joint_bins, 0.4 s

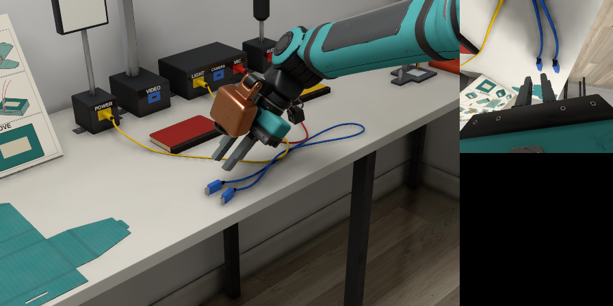R joints 6 -4 118 45 62 -129, 632 78 61, 23 60 -77, -93 -9 -35, 18. Camera -158 626 600, 72 -51 -48, -59 -80 -3

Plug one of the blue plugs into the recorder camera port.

126 126 141 145 112 102 42
